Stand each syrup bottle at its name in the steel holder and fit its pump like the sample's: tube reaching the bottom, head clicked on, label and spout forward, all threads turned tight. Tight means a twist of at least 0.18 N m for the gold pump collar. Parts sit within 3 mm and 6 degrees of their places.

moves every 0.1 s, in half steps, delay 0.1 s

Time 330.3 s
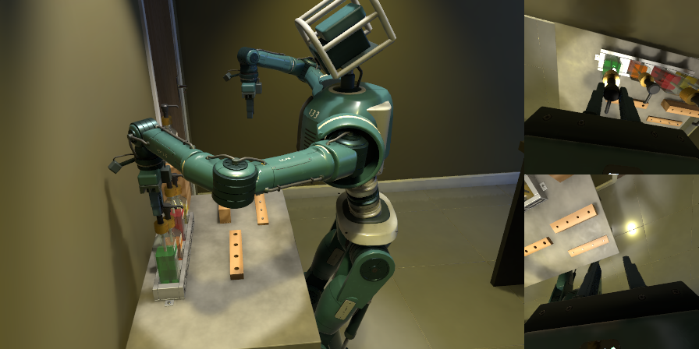C526 R491622624501600502507498600041e548590665 L432638481500600499492501600026e488592431

L500520500
L500524500
L500526500
L500524500
hold
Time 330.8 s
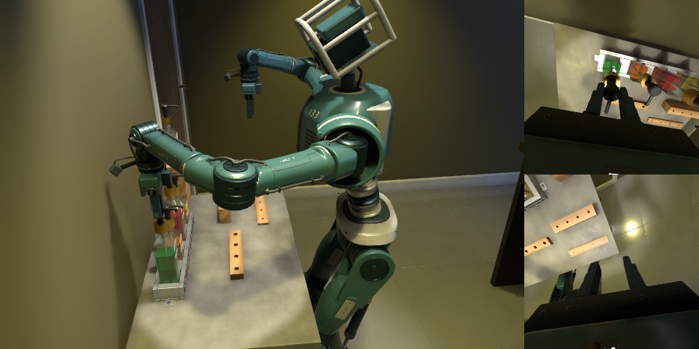C526 R491622624501600502507498600041e548590665 L432640481499600499492501600026e488593431

L500520500
L500514500
L500510500
L500504500
L500502500
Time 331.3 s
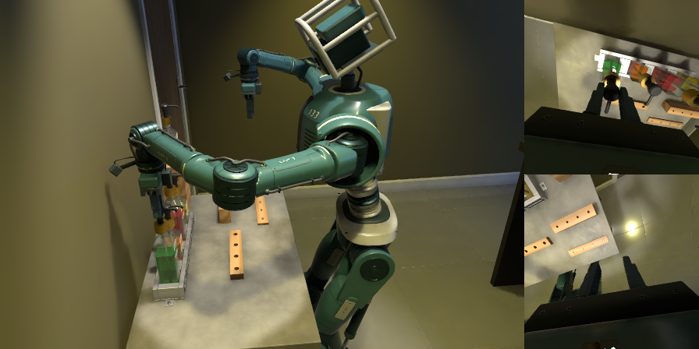C526 R491622624501600502508498600041e548590665 L432640481500600499492501600026e488593431

hold
hold
L500502500500500500514
hold
hold
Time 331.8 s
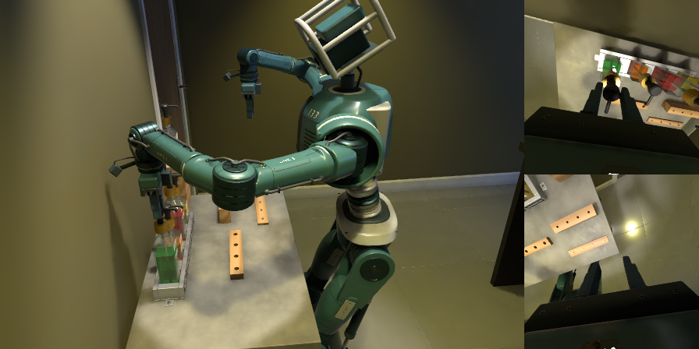C526 R491622624501600502508498600041e548590665 L432640481500600499493501600036e488593431

hold
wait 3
L498486500e500484502
L500468500e500482502
L504446499e499478504
L509434496e506470499
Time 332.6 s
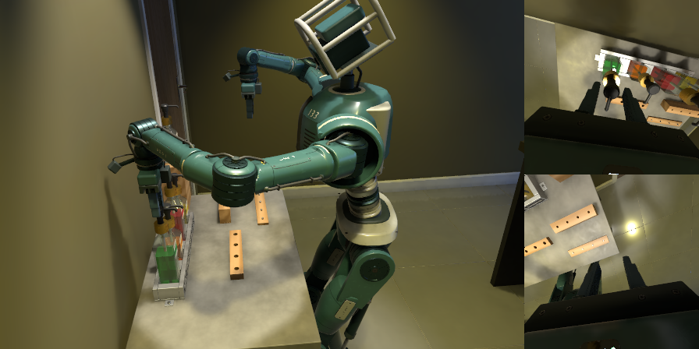C526 R491622624501600502508498600041e548590665 L432637481500600499492501600040e488591431

L535440482500502500500
L566458465500504500500
L588478451500506500500
L599492446500510500500
L605500445500510498500
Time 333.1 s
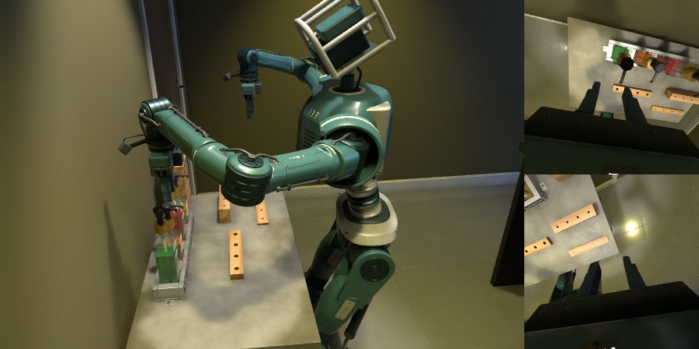C526 R491622624501600502507498600041e548590665 L445623474499600500495500600040e496587422

L607502445500510498500
L607502445500510498500
L603502445500510498500
L590502452500508498500
L572502462
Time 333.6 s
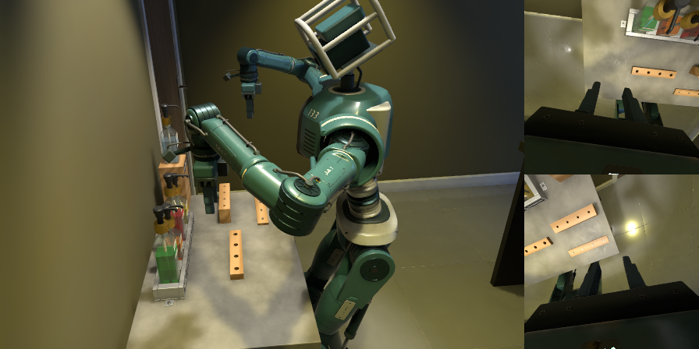C526 R491622624501600502507498600041e548590665 L473623458499600500505500600040e520591404

L550502475500502498500
L532502487
L515502495
hold
hold
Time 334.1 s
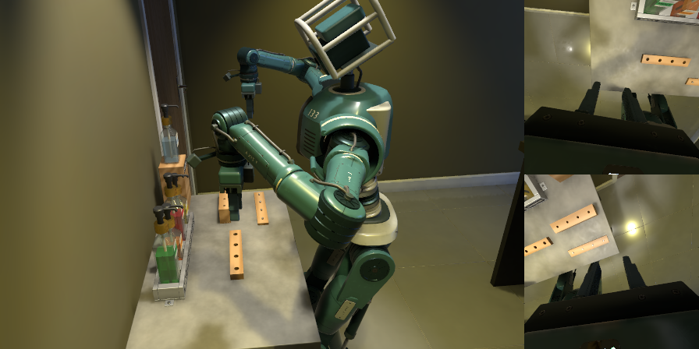C526 R491622624501600502508498600041e548590665 L486624452500600500507500600040e533594400

hold
hold
hold
hold
hold
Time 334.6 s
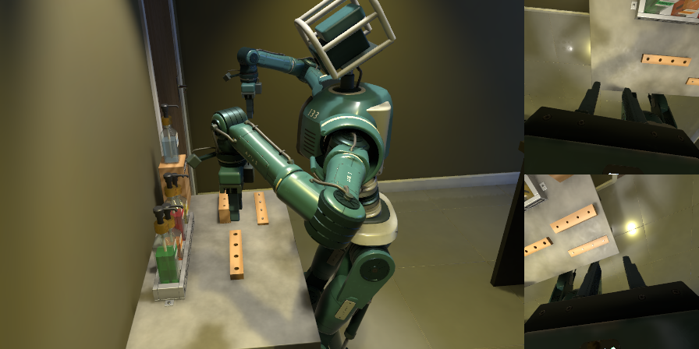C526 R491622624501600502508498600041e548590665 L486624452500600500507500600040e533594400

hold
hold
hold
hold
hold
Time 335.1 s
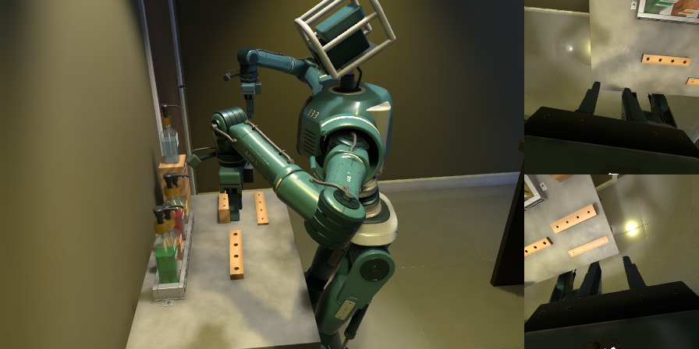C526 R491622624501600502507498600041e548590665 L486624452500600500507500600040e533594400

done
